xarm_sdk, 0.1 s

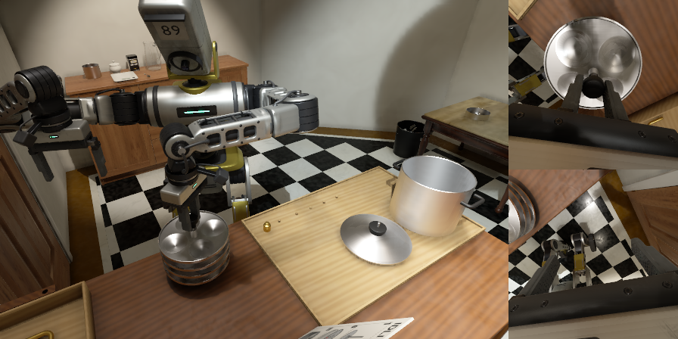R 340 -280 258, 0 0 -100, 0 -100 0, 110. L 433 -24 157, 0 0 -100, 88 -48 0, 30. Base. Camera 968 60 638, -83 11 -55, 14 99 -2
right.set_servo_cartesian([339.9, -280.2, 258.4, -180.0, 0.0, 0.0])
right.set_gripper_position(850)
left.set_servo_cartesian([433.2, -23.7, 156.6, 179.8, 0.1, 61.2])
left.set_gripper_position(233)
base.move(0.0, 0.0, 0.0)

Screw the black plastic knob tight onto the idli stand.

left.set_servo_cartesian([433.2, -23.7, 154.1, 179.8, 0.1, 60.2])
left.set_gripper_position(0)
base.move(-0.1, 0.0, 0.0)
